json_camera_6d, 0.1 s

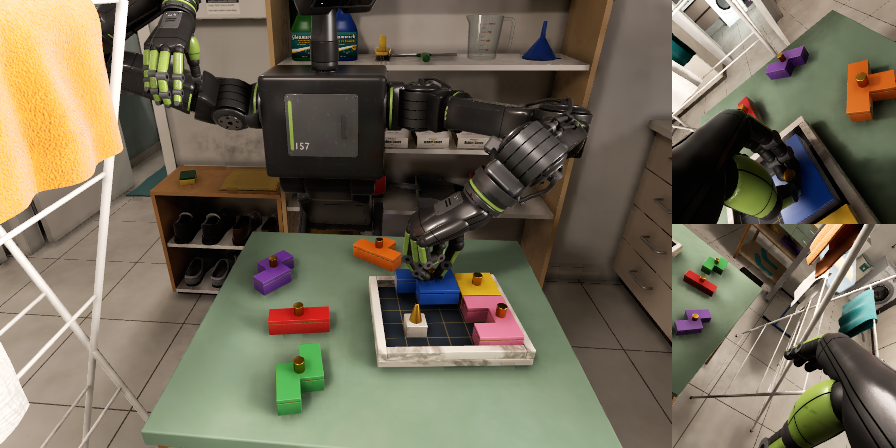R -275 -244 819, 2 88 47, -10 47 -88, 96, tips 15 -12 123, 21 106 124, 4 106 125, -13 107 122, -28 104 102. L 140 70 670, 0 87 50, 100 5 -8, 7, tips 15 -31 124, 23 -54 125, 7 -51 125, -10 -43 58, -22 -41 52. Base. Camera 446, -2 -88 -47
{"right": {"position": [-0.275, -0.244, 0.819], "rotation": [0.995, 0.029, -0.096, -0.099, 0.468, -0.878], "gripper": 0.096, "thumb": [0.015, -0.012, 0.123], "index": [0.021, 0.106, 0.124], "middle": [0.004, 0.106, 0.125], "ring": [-0.013, 0.107, 0.122], "little": [-0.028, 0.104, 0.102]}, "left": {"position": [0.140, 0.070, 0.670], "rotation": [0.098, -0.494, 0.864, 0.995, 0.051, -0.083], "gripper": 0.007, "thumb": [0.015, -0.031, 0.124], "index": [0.023, -0.054, 0.125], "middle": [0.007, -0.051, 0.125], "ring": [-0.010, -0.043, 0.058], "little": [-0.022, -0.041, 0.052]}, "base": [0.000, 0.000, 0.000]}

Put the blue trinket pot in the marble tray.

{"right": {"position": [-0.275, -0.244, 0.819], "rotation": [0.995, 0.030, -0.096, -0.099, 0.467, -0.879], "gripper": 0.096, "thumb": [0.015, -0.012, 0.123], "index": [0.021, 0.106, 0.124], "middle": [0.004, 0.106, 0.125], "ring": [-0.013, 0.107, 0.122], "little": [-0.028, 0.104, 0.102]}, "left": {"position": [0.140, 0.074, 0.671], "rotation": [0.098, -0.494, 0.864, 0.995, 0.051, -0.083], "gripper": 0.000, "thumb": [0.014, -0.038, 0.122], "index": [0.023, -0.051, 0.124], "middle": [0.006, -0.047, 0.124], "ring": [-0.010, -0.042, 0.058], "little": [-0.022, -0.041, 0.052]}, "base": [0.000, 0.000, 0.000]}
